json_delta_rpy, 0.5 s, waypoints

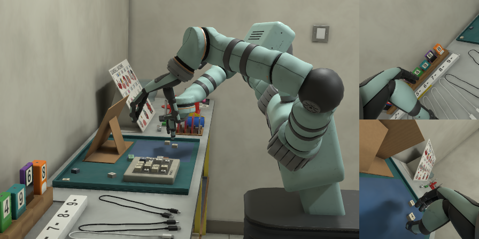R 479 -474 75, 7 -28 -96, 31 -91 28, 33, tips 13 17 105, 18 62 105, 3 62 105. L 438 349 317, 0 0 -100, -100 0 0, 81, tips 13 10 103, 18 -89 104, 3 -90 105. Base. Camera 278 1694 616, 8 -97 -22, -100 -9 3

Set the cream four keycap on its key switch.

{"right": {"position": {"x": -8.5, "y": -54.6, "z": -27.1}, "rotation": {"roll": -3.4, "pitch": -0.6, "yaw": -17.6}, "grip": 0.41, "thumb": {"thumb_x": -0.1, "thumb_y": 0.3, "thumb_z": 0.0}}, "left": {"position": {"x": 0.8, "y": -0.5, "z": -0.3}, "rotation": {"roll": 0.0, "pitch": 0.1, "yaw": 0.0}}, "base": {"forward": 0.2, "left": -0.1, "turn_left": 0.0}}
